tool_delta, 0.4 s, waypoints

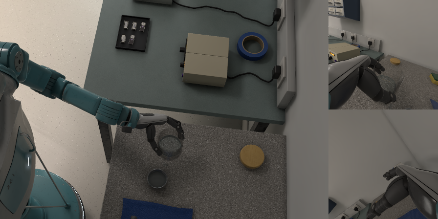R 22 1064 195, 48 13 87, 87 5 -49, 96, tips 15 -12 123, 21 106 124, 4 106 125. L 72 1299 516, 51 62 -60, -78 4 -63, 72, tips 14 -3 124, 21 -89 125, 4 -90 125. Camera 1386, 4 90 44, 100 -4 0

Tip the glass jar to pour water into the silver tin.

R500500500 L501500499499503499485t504464496i499522498m501512499
